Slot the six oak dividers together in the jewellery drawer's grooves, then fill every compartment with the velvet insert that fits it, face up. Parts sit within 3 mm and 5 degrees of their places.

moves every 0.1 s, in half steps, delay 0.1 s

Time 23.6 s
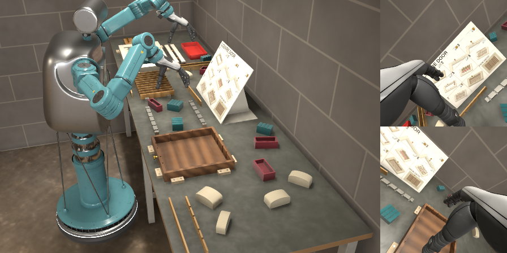C532 R481681617500600500599500516096t515488623i521606624m504606625e425672560 L489666715500600500401500484096t515512623i521394624m504394625e433642772

hold
Lm500502500
Li498500500m500519499
Li496500500m500544485
Li495500500m501555462
Lm502541456
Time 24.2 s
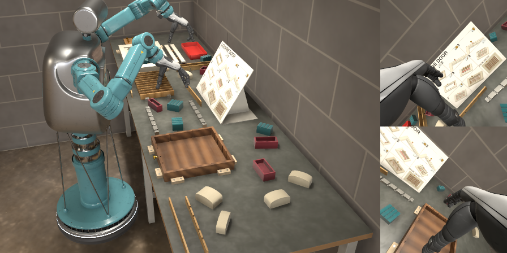C532 R481681617500600500599500516096t515488623i521606624m504606625e425672560 L489666715500600500401500484086t515512623i518395624m504428617e433642772

Li498500500m502518469
Lm501504487
Lm500501494
Lm500500495
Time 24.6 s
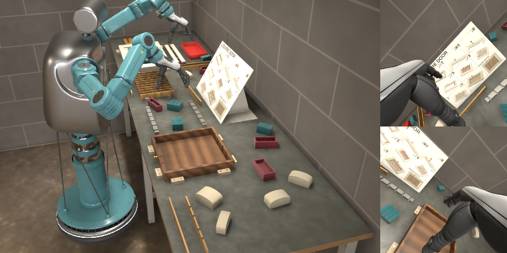C532 R481681617500600500599500516096t515488623i521606624m504606625e425672560 L489666715500600500401500484072t515512623i516395624m506456578e433642772

Rm500498500
Ri498500500m500481499
Ri496500500m500456485
Ri495500500m501445462
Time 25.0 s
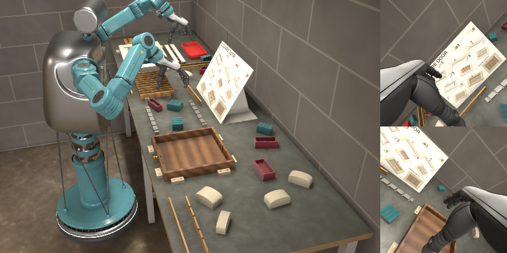C532 R481681617500600500599500516096t515488623i520606624m504594625e425672560 L489666715500600500401500484072t515512623i516394624m506456574e433642772

Rm502459456
Ri498500500m502482469
Rm501496487
Rm500499494
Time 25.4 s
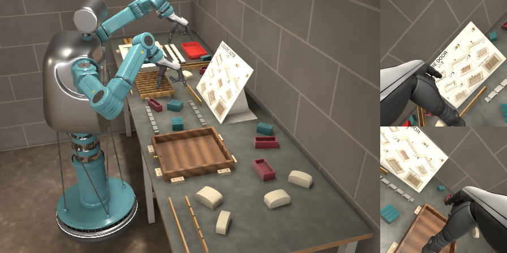C532 R481681617500600500599500516071t515488623i516604624m506544580e425672560 L489666715500600500401500484072t515512623i516394624m506456574e433642772

Ri499499500m500500495
R503506494t500506501i499494501 L495504515t500494501i500505501
R507516484t500511501i500489501 L485512538t500489501i500511501
R511528475501502497500t500512501i500486501 L473520566t500488501i500512501
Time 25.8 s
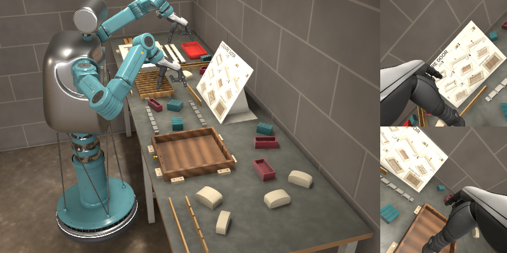C532 R482682616500600500599500516066t515491624i515601625m506544574e424672560 L488667717500600500401500484066t515509624i516398625m506456574e432642774

R515538466t500513500i500487500 L466524589t500487500i500513500
R518546460500502496500t500512500i500487500 L460528604501498497500t500488500i500513500
R522548455500502496500t500513500i500488500 L458532612t500487500i500513500e432534599
R522550455500502496500t500513500i500487500 L456534615t500487500i500513500e424536592
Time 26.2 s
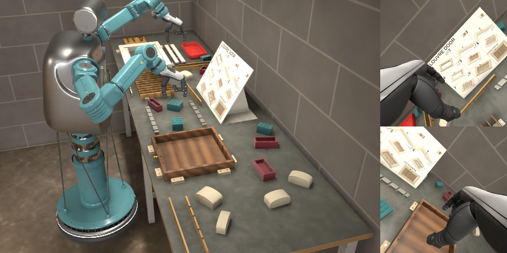C532 R485690608502600500599498515042t515507624i515583625m506544574e416673556 L481672736502600500401502483042t515493624i516415625m506456574e425648790

R522550455500504496500t500511500i500488500 L456534615t500488500i500512500e417540585
R522550455501504495500t500510500i500488500 L456534615500498500500t500490500i500512500e409544578
R522550455t500509500i500490500 L456534615t500491500i500511500e399542569
R521548456501502497500t500509500i500495500 L456534615502500499500t500491500i500504500
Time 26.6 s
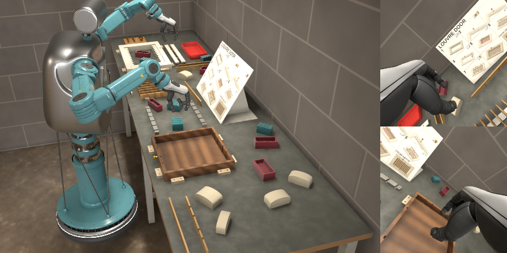C532 R490701599505600501599495513021t515521624i515569625m506544574e407672553 L472680761503600500402502482020t515479624i516430625m506456574e407657809

R518544460500502496500t500499500 L456532615502500499500t500492500i500505500
R515538466500502496500t500504499i501493499m500500499 L457532617t500498499i500504499
R511528475t500502500i500498500m500500501 L456534615502498499500t500495498i500509498m500500497
R508516486t500505500m500500501 L456534615t499500500i499500500m500500501
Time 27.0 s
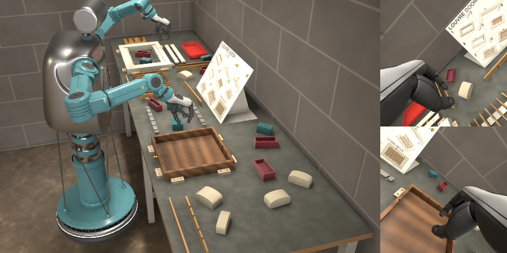C532 R494710591508600501599492511012t515526624i516562625m506544574e403670553 L463687786503600501402503482010t515472624i516437625m506456574e384666820

R504506495t500504500 L456534615499498498500t500496500i500502500m499500500
Ri500497499m500500499 L456532615499498498500t501494499i501504499m500500498
Ri499500500m500500499 L456532615t500501500i500499500m500500501
Ri500501500m499500500 L457534614502500499500t499502501i499497501
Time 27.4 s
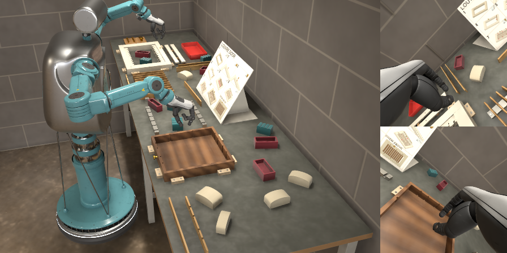C532 R494711590508600501599492512008t515530624i516562625m506543574e402670553 L453694810505600500402505481003t516467623i516441624m506457572e363671821

Rm500500501 L457534614e445516492
L456534615502498499500t500501501
R500500500 L456534615501498497500
L456534615
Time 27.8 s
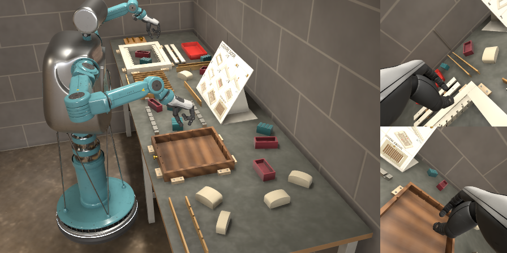C532 R494711590508600501599492511008t515530624i516563625m506543575e402670553 L444701835506600501402506480008t515470625i515437625m506457574e351674819

L456534615
L458532612502498499500
L460530604
L468524585503500498500
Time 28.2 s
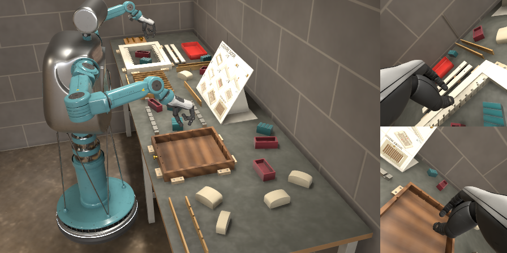C532 R494711590508600501599492511008t515530624i516563625m506544575e402670553 L435708859507600500402507479008t515470625i515437625m506457574e348674818

L476518562
L485510538
hold
L499502503
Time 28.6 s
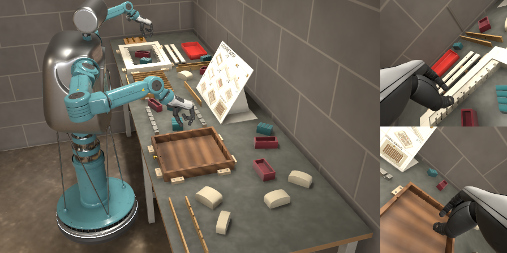C532 R494711590508600501599492511008t515530624i516563625m506544575e402670553 L431711871508600502402508480008t515470625i515437625m506457574e351674819

hold
hold
R500506500 L500506500
R503522501e500510500 L502520499e502510499
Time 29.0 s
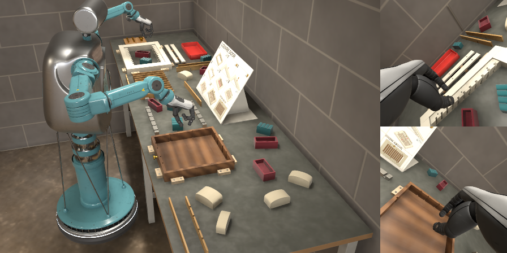C532 R494711590508600501599492511008t515530624i516563625m506544575e402670553 L431712871508600502402508480008t515470625i515437625m506457574e351674819

R503540501e501516502 L503538501e502514499
R503546501e501514502 L503544501499500503500e502516496
R500538500e499512503 L500538500e502514499
R497532499e499514503 L500532500e501518497
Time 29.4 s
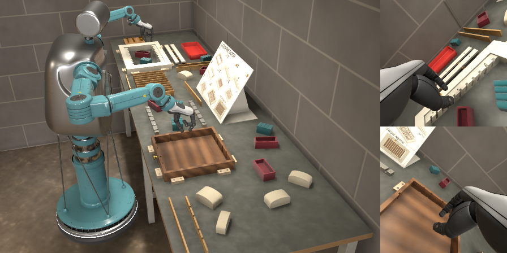C532 R495720590507600501599493511008t515530624i516563625m506544575e403673553 L431719871507600501402507480008t515470625i515437625m506457574e352677819

R500528500e499514503 L500530500e501520497
R500534500e500510504 L500534500e501522497
R500534500e499506505 L500534500e500522496
R497526499e497502506 L498526501501500497500e500520496
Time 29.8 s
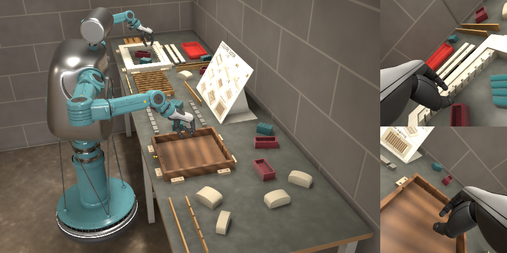C532 R495727590507600501599493511008t515530624i516563625m506544575e402676553 L431727871507600502402507480008t515470625i515437625m506457574e352681819

Re495496507 L497512499e497512495
hold
hold
hold
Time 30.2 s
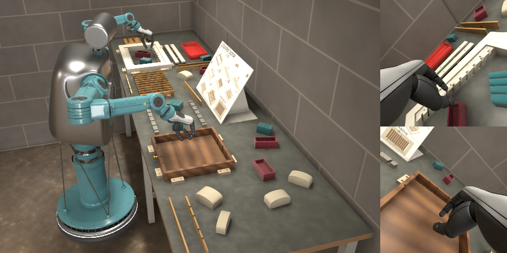C532 R494729590508600501599492511008t515530624i516563625m506544575e402675555 L431729870508600502402508480008t515470625i515437625m506457574e352683818

R500502500 L500502500
hold
B499496500
B498489501
B496480503
